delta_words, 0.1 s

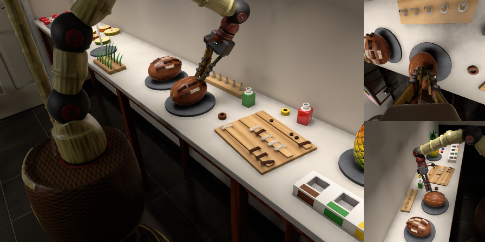R 28 527 1113, -49 86 13, 56 42 -72, 11. Base. Camera 1510, -6 55 83, 99 11 0

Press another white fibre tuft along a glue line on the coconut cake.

R left 2 down 3 near 1 tipaway 0 close 2 B500500500
